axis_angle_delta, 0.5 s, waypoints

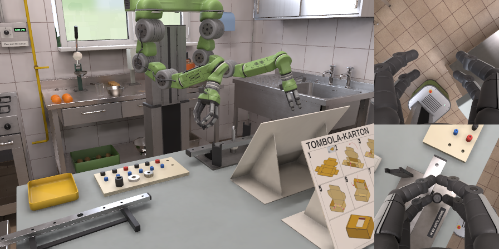R 516 -199 158, 18 -47 -86, -93 -35 0, 0, tips 18 -7 146, 18 6 146, -18 16 146, -18 -15 146. L 516 423 139, 24 24 -94, 71 -70 0, 57, tips 18 37 146, 18 -36 147, -18 -36 147, -18 37 147. Base. Camera 1503 -951 554, -79 54 -31, 57 82 -1

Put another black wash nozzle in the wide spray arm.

right position: 2.9 12.3 1.3; rotation: 0.01 0.02 1.00 16.6; gripper: 0.0; thumb: 0.0 0.2 -0.1; index: 0.0 -0.3 -0.2; middle: 0.0 -0.3 -0.1; ring: 0.0 0.3 -0.1
left position: 0.0 0.0 0.0; gripper: 5.8; thumb: 0.0 0.0 0.0; index: 0.0 0.0 0.0; middle: 0.0 0.0 0.0; ring: 0.0 0.0 0.0
base: 0.0 0.0 0.0
